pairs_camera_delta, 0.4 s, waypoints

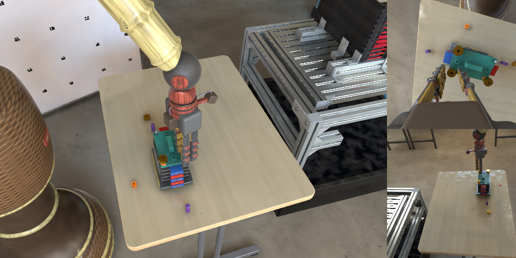R -25 62 883, 0 67 74, -55 -62 56, 33. Camera 1538, 1 -67 -74

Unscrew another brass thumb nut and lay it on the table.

position x=+1 y=-1 z=+0 rotation rx=+0.0 ry=-0.1 rz=-0.1 grip=-14
